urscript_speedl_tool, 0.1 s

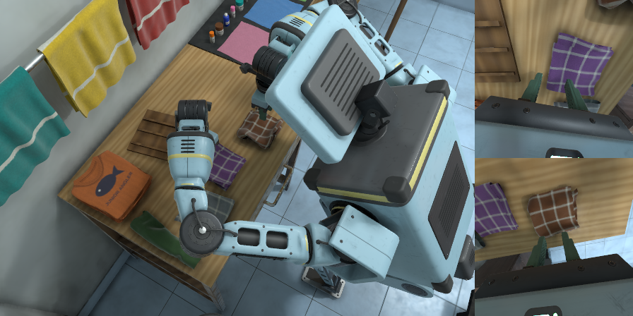R 73 887 644, 1 100 0, 48 0 88, 31. L -126 947 535, 0 100 0, 86 0 -52, 45. Base. Camera 1811, -1 88 48, 100 2 0

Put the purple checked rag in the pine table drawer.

speedl(in_tool([0.000, 0.000, 0.000, 0.00, 0.00, 0.00]), a=5) # right
rq_move(183) # right
speedl(in_tool([0.013, -0.019, 0.015, 0.00, 0.00, 0.00]), a=5) # left
rq_move(143) # left
set_base([0.000, 0.000, 0.00])
